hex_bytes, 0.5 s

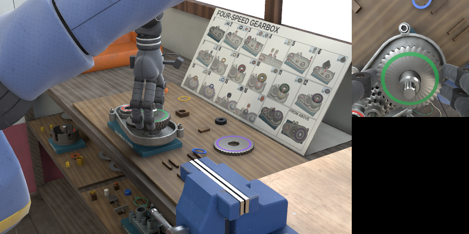R -74 494 1153, 0 100 0, -28 0 -96, 86, tips 0 -56 177, 15 53 179, -15 52 179. Base. Camera 597, -1 40 92, 100 2 0

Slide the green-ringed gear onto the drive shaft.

8087F97F88008008005DD8007B680080084C7FE80084D7FE800800800
